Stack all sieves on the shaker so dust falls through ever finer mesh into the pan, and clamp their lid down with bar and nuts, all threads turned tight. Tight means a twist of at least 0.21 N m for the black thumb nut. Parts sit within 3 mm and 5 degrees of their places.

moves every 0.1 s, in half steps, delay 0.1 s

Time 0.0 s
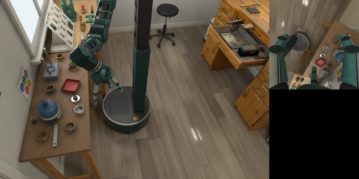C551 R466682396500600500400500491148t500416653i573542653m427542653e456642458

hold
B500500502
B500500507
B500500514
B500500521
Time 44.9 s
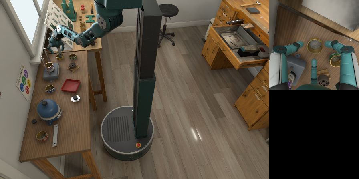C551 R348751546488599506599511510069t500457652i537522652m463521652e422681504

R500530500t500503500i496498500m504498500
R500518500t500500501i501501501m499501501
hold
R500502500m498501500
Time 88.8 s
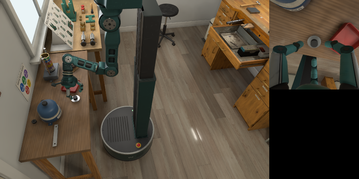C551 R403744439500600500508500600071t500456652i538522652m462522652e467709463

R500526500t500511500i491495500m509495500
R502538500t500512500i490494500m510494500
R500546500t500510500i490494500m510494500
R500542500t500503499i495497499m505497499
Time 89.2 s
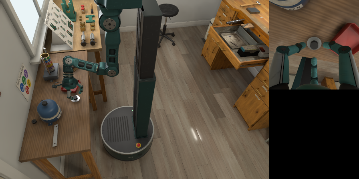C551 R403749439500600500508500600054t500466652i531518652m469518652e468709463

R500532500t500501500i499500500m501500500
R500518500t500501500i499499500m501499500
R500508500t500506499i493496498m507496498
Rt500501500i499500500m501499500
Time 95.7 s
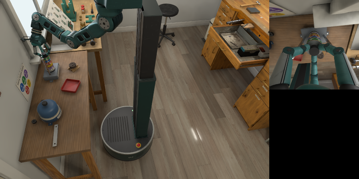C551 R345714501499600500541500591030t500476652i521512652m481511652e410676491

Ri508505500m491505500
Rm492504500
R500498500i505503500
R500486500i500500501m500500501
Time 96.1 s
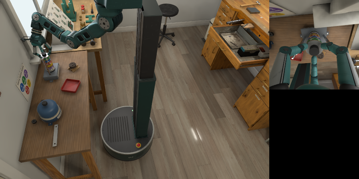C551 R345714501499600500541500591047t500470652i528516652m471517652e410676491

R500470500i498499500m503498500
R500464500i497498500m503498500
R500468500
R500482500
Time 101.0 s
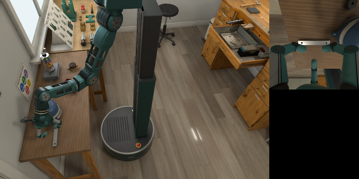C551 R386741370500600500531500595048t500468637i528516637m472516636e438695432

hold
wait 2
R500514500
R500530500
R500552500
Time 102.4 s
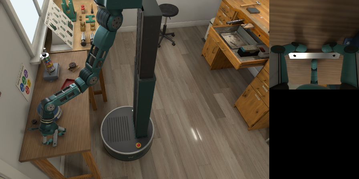C551 R386763370500600500531500595048t500468637i528516637m472516636e439696432

hold
Rt500502500i497499500m502499500
Rt500504500i496497500m504498500
hold
Rt500505500i496497500m504498500
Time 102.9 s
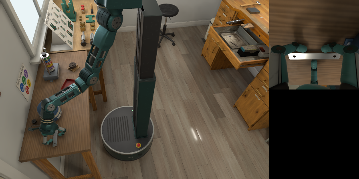C551 R386763370500600500531500595044t500470637i526515637m474515636e439696432

Rt500505500i496497500m504498500
Ri496497500m504498500
Rt500503500i496497500m504498500
Rt500503500i496497500m501500500
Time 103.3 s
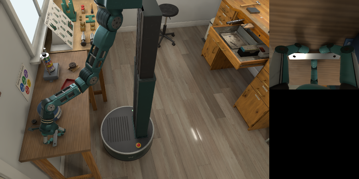C551 R386763370500600500531500595033t500475636i521512637m478513636e439696432

Rt500503500i500500499
Rt500504500i501500500
Rt500504500
Rt500504500
Rt500499500
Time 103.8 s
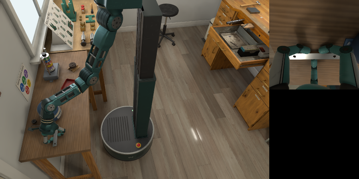C551 R386763370500600500531500595029t500480637i520512637m478513637e439696432

R500502500t500500498i497498498m504498498
Rt500502497i494497496m507496496
Ri494497497
R500498500i496498498
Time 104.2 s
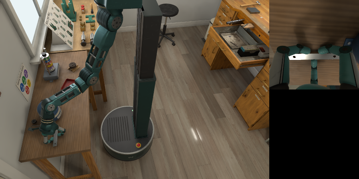C551 R386764370500600500531500595027t500480635i518510635m478512636e439696432

R500484500m505497498
R500466500
R502444502t500502499
R504426508m506496497
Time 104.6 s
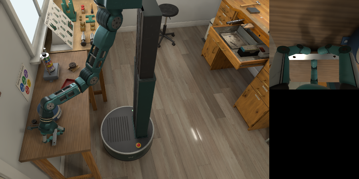C551 R386757370500600500531500595027t500480635i517510635m478513636e439696433

R509412520500504500500i498499499
R510406532500506500500
R503412548502506500500
R495424560502506500500
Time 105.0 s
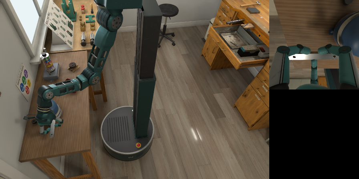C551 R388737377499600500534501594027t500480635i517510635m478513636e441698436

R484436573500506500500
R475446585500506500500
R469456592
R467462592500504500500
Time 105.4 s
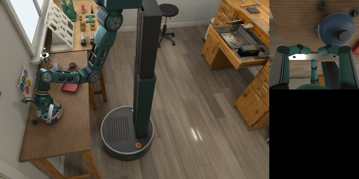C551 R384726392498600499537502593027t500480635i517510635m478513636e440700441

R463466592
R463468592500504500500
R463468594500504502500
R463470594500504502500
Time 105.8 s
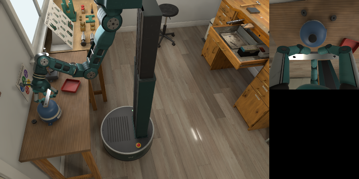C551 R376719412497600498540503592027t500480635i517510635m478513636e436699448

R463472592500504500500m506495497
R463472592500504500500m506495497
R463472592500504500500m505495497
R463472594500504500500m505495497
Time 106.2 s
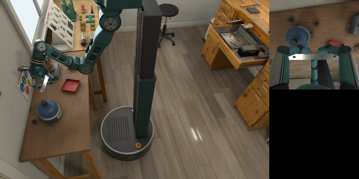C551 R368712432496600497543504590027t500480635i518510635m478512636e429697456

R463474594m505495496
R463474594500502502500m505495496
R463476594500504502500m505495496
R463478594m505495497
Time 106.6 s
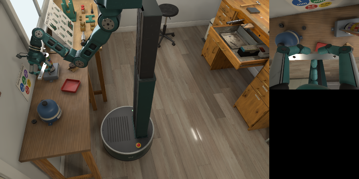C551 R360707453495600497544505589027t500480635i518510635m479512635e422693466

R463482594500502500500m505495497
R463484594m505495497
R463486596500502500500m505495497
R463488598m505495497
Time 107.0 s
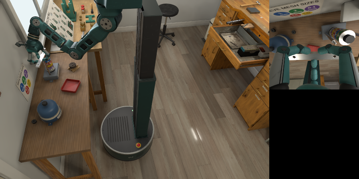C551 R350703476496600496546505589027t500480635i518510635m479512635e413684480

R467492598500498500500m505495497
R473496598502496500500m505495497
R479502595504492498500m505495497
R487510589504486498500m505495497
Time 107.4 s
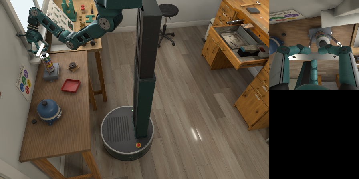C551 R344702498497600497543504590027t500480635i518510635m479512635e408674492

R496516566506486496500i498500499m505495497
R502518544506488496500m505495497
R503512522504490498500m505495497
R504506508m505495497
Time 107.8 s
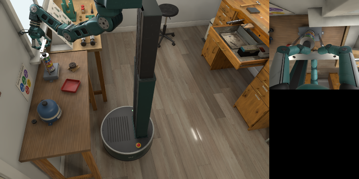C551 R344706509500600499534501594027t500480635i518510635m479512635e406668497

R502502502m505495497
R500500502502500500500m505495497
R500500500m505495497
Rm505494497
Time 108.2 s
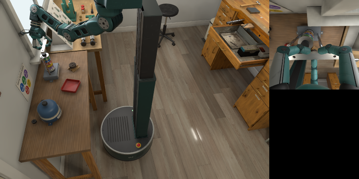C551 R344706509500600500534500594027t500480635i518510635m479512635e406668497

Rm505494497
Rm505494497
Rm505494497
Rm505494497
R500500498m505494497
R497500486m505494497
R494502470500500502500m505494497
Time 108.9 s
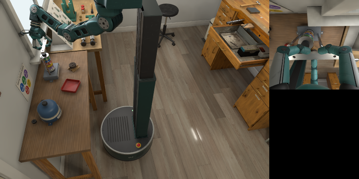C551 R344706509500600500534500594027t500480635i518510635m479512635e406668497

R494504460502498504500m505494497
R494508458502498504500m505494497
R497512474m505494497
R499516490m505494497
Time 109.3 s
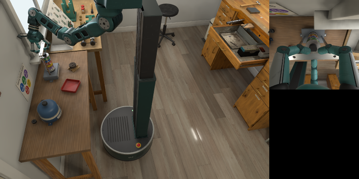C551 R343708500498600501533499594027t500480635i518510635m479512635e407672492

R500514500m505494497
R500510502m505494497
Rm505494497
Rm505494497
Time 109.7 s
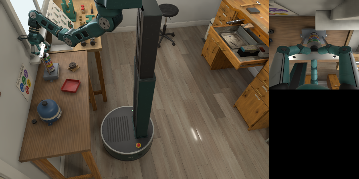C551 R343710501498600501533500594027t500480635i518510635m479512635e407673491

Ri498500499m505494497
Rm505494497
R500500500m505494497
R500510500i498500499m505494497
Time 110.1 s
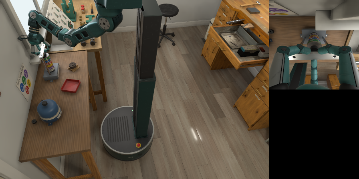C551 R343710500498600501533500594027t500480635i518510635m479512635e407673491

R500520500i498500499m505494497
R500518500i498500499m505494497
R500510500i498500499m505494497
R500504500i498500499m504494497
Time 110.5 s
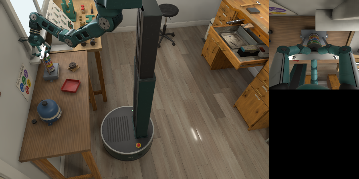C551 R342714500498600501533500594027t500480635i518510635m479512635e408674491

Ri498500499m504494497
Rm504494497
Ri498500499m504494497
Ri499500499m503496498
Rt500501500i499500500m501499500
Rt500499500i501500500m499500500
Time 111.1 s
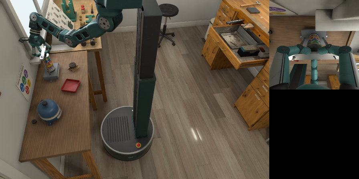C551 R343714500498600501533500594027t500480635i518510635m478513635e408674491

Rt500498500i501501500
Rt500497500i502501500m499501500
Rt500497500i503502500m498501500
Rt500493500i507504500m495503501
Rt500491501i508505501m491505506
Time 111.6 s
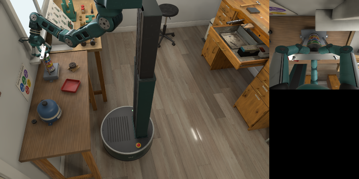C551 R343714500498600501533500594034t500476636i521512635m476514635e408674491

Rm490506507
hold
R500498500t500498500m500500498
R500484500m505497495
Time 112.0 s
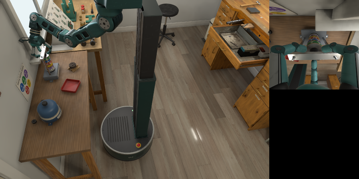C551 R343714500498600501533500594051t500468636i527516636m467519642e408674491

R500470500m505497495
R500464500
R500466500
R500480500
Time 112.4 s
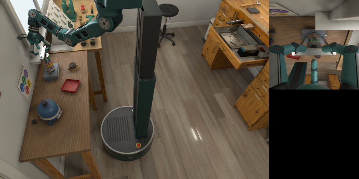C551 R343708501498600501533500594048t500468636i527516636m472516637e407672492

hold
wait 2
R500498500t500494506i506503506m495503506
Rt500482513i520511515m481511514
Rt500465516i531518516m470517516
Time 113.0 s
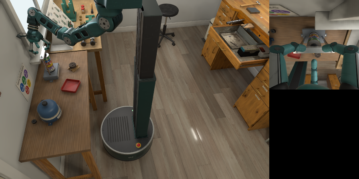C551 R342706501498600501533500594062t500461643i534520643m466520643e406671492

Rt500460511i535520510m465520510
Rt500468503
Rt500481499i516509499m484510499
hold
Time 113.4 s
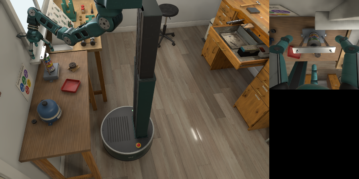C551 R342706501498600501533500594139t500421653i567539653m433539654e406671492

hold
Rt500498500i502501500
Rt500500499
R502500496t500506500i497498500m502499500
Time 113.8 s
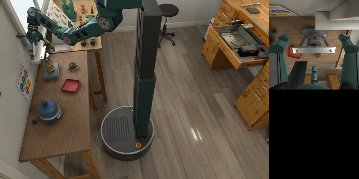C551 R343706501498600501533500594148t500415652i573542653m427542653e406671492

R503494484500506502500t500512500i492495500m507496500
R504486468498512504500t500513500i490494500m510494500
R511478443498516506500t500510500i491495500m510495500
R518476419498520506500t500506500i491495500m509495500
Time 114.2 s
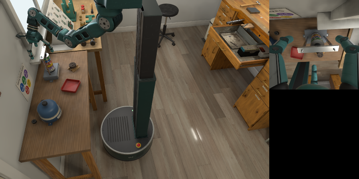C551 R343704496496600501538501592130t500428653i564537653m436537653e407674490

R521488403496522506500t500504500i491495500m509495500
R516506397496520504500t500504500i491495500m509495500
R515526399498520502500t500505500i491495500m509495500
R513544405498520500500t500507500i490494500m509495500
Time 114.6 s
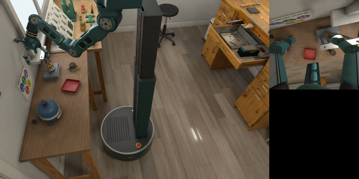C551 R347703475492600500552504585110t500434653i554531653m446531653e413684479

R511560413498520498500t500508500i490494500m510494500
R512570419498522498500t500508500i490494500m510494500
R512576427498524498500t500508500i490494500m510494500
R510580431498524496500t500508500i490494500m510494500
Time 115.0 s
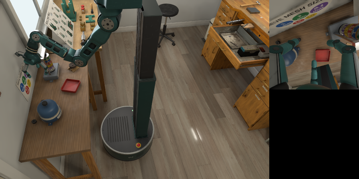C551 R350717456493600500566504575086t500443653i542524653m457525653e421692467

R504582432498524496500t500508500i489494500m511494500
R500582432498524496500t500510500i494497500m510494500
R496582434500524494500t500512500i495497500m505497500
R495576438500522496500t500512500i497498500m503498500
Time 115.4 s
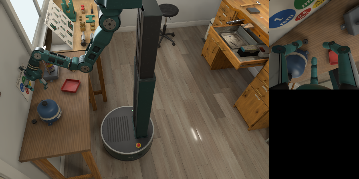C551 R351737439498600500580501560060t500456653i531518653m470517653e429697458

R493560450500518498500t500502499i497498499m503498499
R496544464500512498500t500503499i492496498m507496498
R497524480498508500500t500503500i499499500m501500500
R497512490498504500500
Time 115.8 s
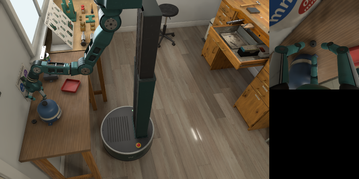C551 R350747431500600500586500551048t500463652i526515652m474515652e429697454

Rt500504501
R500500500t500503500
Rt500502500
hold
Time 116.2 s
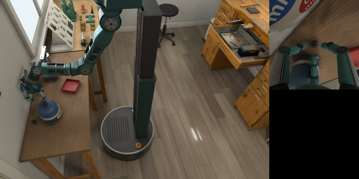C551 R350748430500600500586500551049t500467653i528516653m472516653e429697454

hold
R500516500t500505500i496498500m504497500
R500536502
R502546502t500501499i498499499m502499499
R502546502t500505499i494496498m506496498
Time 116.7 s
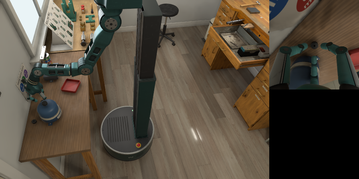C551 R350753431500600500586500551041t500471653i525515653m475514653e429697454

R500534500t500501500i499500500m501500500
R500518500t500504499i496498499m504498499
Rt500505499i493496498m507496498
Rt500499501i501501501m499501501
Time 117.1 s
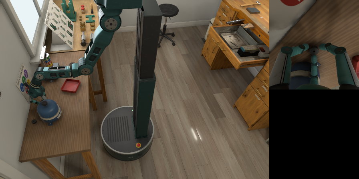C551 R350759431500600500586500551035t500474652i522513652m478513652e429697454

Rt500498501
hold
Rt500503500i498499500m502499500
Rt500505500i496497500m505497500
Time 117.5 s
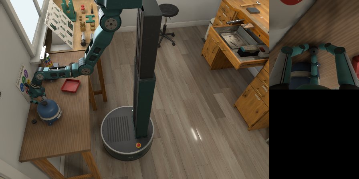C551 R350759431500600500586500551037t500473652i523513653m477513653e429697454

hold
Rt500505500i496498500m504498500
Rt500505500i496497500m505497500
Rt500505500i496497500
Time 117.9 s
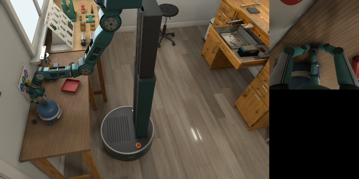C551 R350759431500600500586500551026t500478652i519511653m482511653e429697454

Rt500502499i497498499m503498499
Rt500508496i490494494m510494494
Rt500513493i483490490m517490490
Rt500515493i481489489m519489489
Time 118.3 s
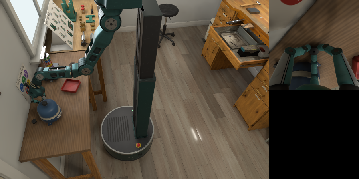C551 R350759431500600500586500551022t500480652i517510652m484509652e429697454

R500498500t500515493i482490490
R500484500
R500466502m517490490
R501446514
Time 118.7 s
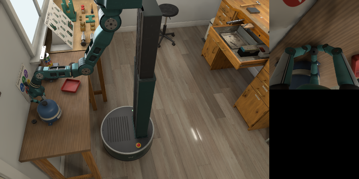C551 R350756431500600500586500551021t500481652i516509652m484509652e430697454

R502430528
R502420546
R501416560502502500500
R500418566
